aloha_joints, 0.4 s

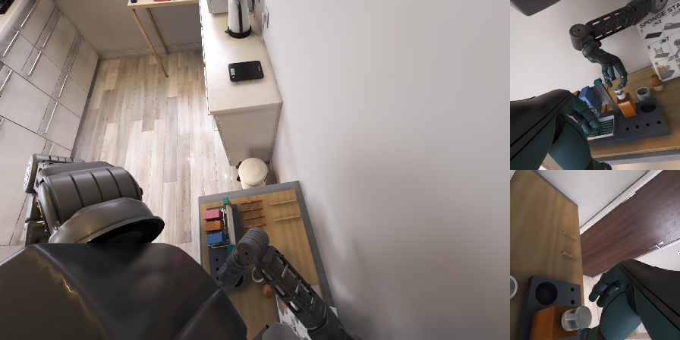R joints 30 16 -89 116 71 -96 -112, 76 39 180, -13 28 -95, -90 -43 0, 39, tips 15 20 124, 23 74 126, 7 74 125, -10 40 66. L joints -41 56 -108 120 -102 -98 112, -149 163 243, 19 -9 -98, -97 11 -20, 52, tips 15 -13 125, 23 -81 126, 7 -80 125, -10 -40 66. Torso joints 709. Base. Camera 197 45 889, 25 30 -92, 77 -64 0
[-0.712, 0.979, -1.891, 2.102, -1.776, -1.713, 1.953, 0.54, 0.015, -0.013, 0.125, 0.023, -0.081, 0.126, 0.007, -0.080, 0.125, -0.010, -0.040, 0.066, 0.525, 0.282, -1.561, 2.019, 1.242, -1.670, -1.951, 0.41, 0.015, 0.020, 0.124, 0.023, 0.074, 0.126, 0.007, 0.074, 0.125, -0.010, 0.040, 0.066, 0.709, 0.000, 0.000, 0.000]

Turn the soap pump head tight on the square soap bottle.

[-0.712, 0.980, -1.892, 2.103, -1.776, -1.712, 1.953, 0.54, 0.015, -0.013, 0.125, 0.023, -0.080, 0.126, 0.007, -0.080, 0.125, -0.010, -0.040, 0.066, 0.639, 0.173, -1.660, 1.937, 1.334, -1.752, -2.095, 0.41, 0.014, 0.019, 0.124, 0.023, 0.074, 0.126, 0.007, 0.074, 0.125, -0.010, 0.040, 0.066, 0.709, 0.000, 0.000, 0.000]
